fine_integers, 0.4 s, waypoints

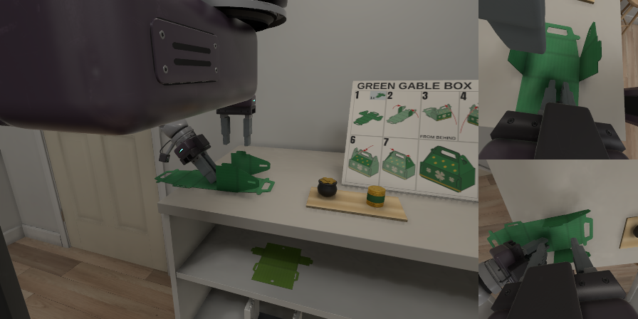R 474 -50 117, 1 0 -100, 3 -100 0, 50. L 435 5 19, -1 -65 -76, -100 1 1, 14. Base. Camera -196 -304 290, 89 33 -30, 34 -94 -2
47354,-4958,11729,-31387,-504,-98,4971,43460,459,1943,18003,-18174,6566,1354,0,0,0

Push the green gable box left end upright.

51587,-4786,10539,-31404,-473,-529,4971,43427,463,1669,18028,-18189,6522,1368,0,4,3
